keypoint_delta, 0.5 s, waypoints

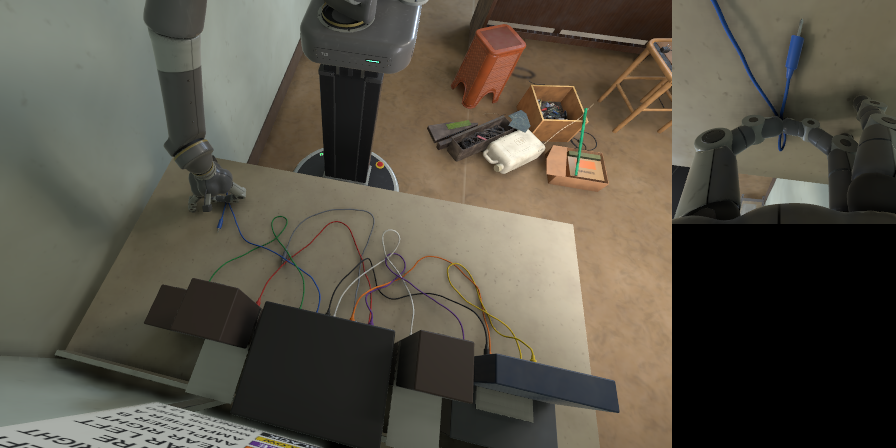R -351 848 493, -3 100 8, -100 -3 -1, 0, tips 0 -12 159, 30 98 175, 0 6 161, -30 95 176. Base. Camera 863, 0 90 43, 100 0 0

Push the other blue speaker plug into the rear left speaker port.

R500508505503500501503500502t500515490i500498501m500477483r500500500 B500500500
